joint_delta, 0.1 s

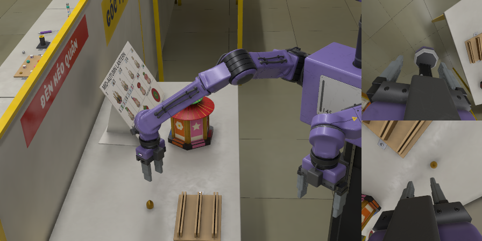R joints 114 -2 -37 72 60 -67 -120, 571 -432 111, -1 0 -100, 99 12 -1, 44. L joints 144 25 38 90 -14 -90 62, 528 181 327, 0 0 -100, 0 -100 0, 94. Torso joints 815. Base. Camera 1454 718 1239, -56 -63 -54, -73 69 -5

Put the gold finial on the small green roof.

R416519523364488482531500 L501500500501500500501500 B500500500
